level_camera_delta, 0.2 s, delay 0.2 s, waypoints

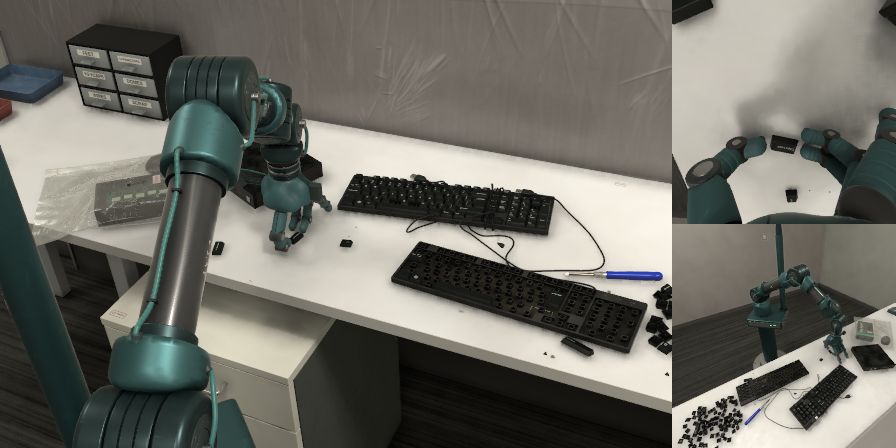R -154 937 1275, -1 100 -1, 36 2 93, 37, tips 0 -29 129, 35 102 129, 12 26 131, -12 26 131, -35 102 129. Camera 942, -4 58 81, 100 8 0

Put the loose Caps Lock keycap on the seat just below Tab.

R500502500500498500493t500505500i500500501m500495500r500495500l500500501
